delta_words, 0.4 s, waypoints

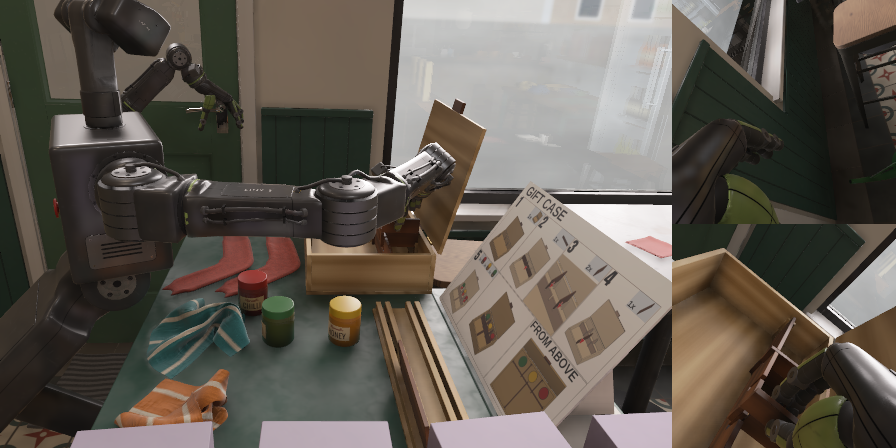R 156 435 1060, -6 99 13, -14 -14 98, 0, tips 16 39 124, 24 54 125, 5 52 124, -10 43 56, -22 41 51. L -331 318 1497, 0 100 0, -89 0 -45, 96, tips 15 12 123, 21 -106 124, 4 -106 125, -13 -107 122, -28 -104 102. Base. Camera 1347, 1 38 92, 100 -4 0

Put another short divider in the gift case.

R down 5 near 1 tipaway 0t507534482i496482491m499481488r500500500l500500500 L down 2 B500500500
